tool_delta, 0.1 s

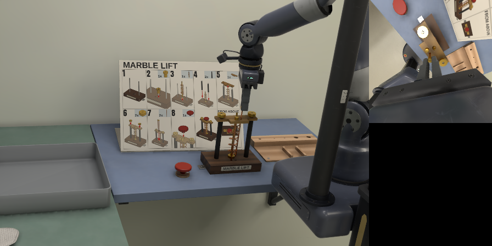R 234 591 1597, 1 100 0, 2 0 100, 10. Base. Camera 805, 3 38 92, 100 -9 0

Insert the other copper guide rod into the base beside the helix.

R500500510500500500490 B500500500
